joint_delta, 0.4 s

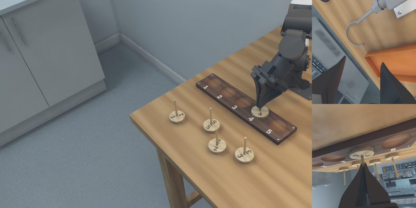R joints 29 -51 158 33 116 28, 252 -258 51, 71 -11 -69, 15 99 1, 5. L joints -11 -25 127 45 81 36, 325 301 132, 55 -4 -83, -58 70 -42, 75. Camera 802 170 724, -33 -66 -68, -81 56 -15

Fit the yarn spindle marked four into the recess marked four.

R501500502500503502536
